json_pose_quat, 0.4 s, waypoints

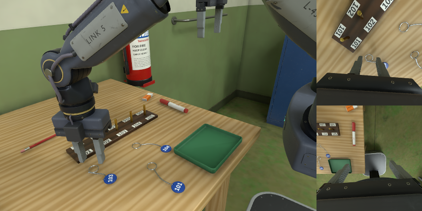R 444 39 267, 0 0 -100, 0 -100 0, 110. L 516 499 35, 0 0 -100, -87 -50 0, 37. Camera 149 679 351, 57 -69 -45, -79 -62 -5
{"right": {"position": [0.444, 0.039, 0.267], "rotation": [0.001, 1.000, 0.000, -0.001], "gripper": 0.110}, "left": {"position": [0.516, 0.499, 0.035], "rotation": [0.001, -0.865, 0.502, 0.001], "gripper": 0.037}}

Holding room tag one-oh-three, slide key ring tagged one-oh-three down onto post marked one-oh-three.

{"right": {"rotation": [0.000, 1.000, 0.000, -0.001]}, "left": {"position": [0.515, 0.500, 0.028]}}
